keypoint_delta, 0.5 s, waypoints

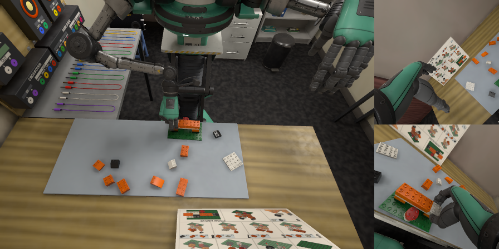R -36 666 417, 2 100 -1, -5 -1 -100, 26, tips 15 25 124, 23 65 125, 7 65 124, -10 43 56, -22 41 51. L 288 253 309, 0 100 0, 28 0 96, 96, tips 15 12 123, 21 -106 124, 4 -106 125, -13 -107 122, -28 -104 102. Base. Camera 739, 2 85 53, 100 -3 0

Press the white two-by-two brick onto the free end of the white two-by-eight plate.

R499500499500501506499501497t500497500i500503500m500503500r500500500l500500500 L500500498499500501499501501
